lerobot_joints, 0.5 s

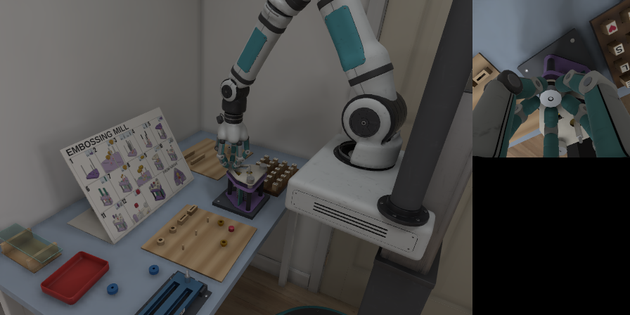R joints 6 25 125 0 29 166, 477 -46 145, 0 0 -100, -99 -13 0, 26, tips 0 -21 147, 21 -7 147, 12 16 146, -13 18 146, -21 -7 147. Torso joints 721. Base. Camera -65 792 686, 47 -75 -46, -83 -55 5
{"j1.pos": 6.4, "j2.pos": 25.4, "j3.pos": 125.2, "j4.pos": 0.2, "j5.pos": 29.5, "j6.pos": 166.1, "grip.pos": 17, "thumb_x.pos": 0.0, "thumb_y.pos": -20.6, "thumb_z.pos": 146.6, "index_x.pos": 20.6, "index_y.pos": -6.8, "index_z.pos": 146.7, "middle_x.pos": 12.2, "middle_y.pos": 16.3, "middle_z.pos": 146.3, "ring_x.pos": -13.2, "ring_y.pos": 17.9, "ring_z.pos": 146.3, "little_x.pos": -20.7, "little_y.pos": -7.0, "little_z.pos": 146.5, "t1.pos": 721.2, "forward.pos": 0.0, "left.pos": 0.0, "turn_left.pos": 0.0}

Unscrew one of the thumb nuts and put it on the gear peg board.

{"j1.pos": 6.3, "j2.pos": 25.4, "j3.pos": 125.2, "j4.pos": 0.1, "j5.pos": 29.5, "j6.pos": 165.3, "grip.pos": 5, "thumb_x.pos": 0.0, "thumb_y.pos": -12.7, "thumb_z.pos": 144.2, "index_x.pos": 11.0, "index_y.pos": -3.8, "index_z.pos": 143.1, "middle_x.pos": 6.8, "middle_y.pos": 8.8, "middle_z.pos": 142.8, "ring_x.pos": -8.1, "ring_y.pos": 11.2, "ring_z.pos": 143.4, "little_x.pos": -11.3, "little_y.pos": -4.2, "little_z.pos": 142.9, "t1.pos": 721.2, "forward.pos": 0.0, "left.pos": -0.1, "turn_left.pos": 0.0}
